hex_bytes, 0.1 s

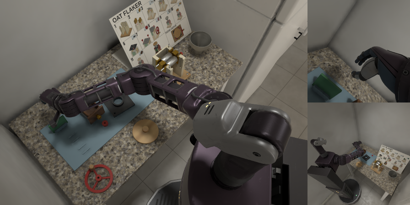R -410 855 482, -30 93 20, -76 -36 54, 25, tips 13 21 104, 20 58 106, 5 59 105, -8 34 55, -18 32 50. Base. Camera 1001, 0 87 50, 100 0 0

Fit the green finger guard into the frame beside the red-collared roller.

8007FD7FB800800800AEF80080080080080080080080080080080080080080080080880780C
